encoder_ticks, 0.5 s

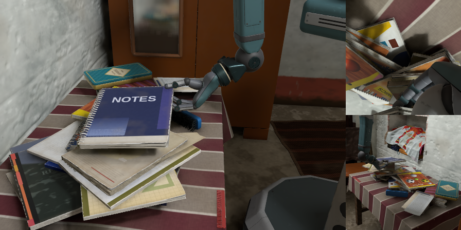R joints -62 67 121 -68 -155, 336 454 747, 68 73 8, -22 31 -92, 10, tips 9 34 124, 20 53 124, 5 64 126. Torso joints 618. Camera -323 965 1122, 69 -55 -47, -62 -78 0
1346,2811,3422,1272,290,10,9,34,124,20,53,124,5,64,126,618

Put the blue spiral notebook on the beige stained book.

1322,2851,3375,1354,194,0,30,68,106,20,43,120,5,44,117,619
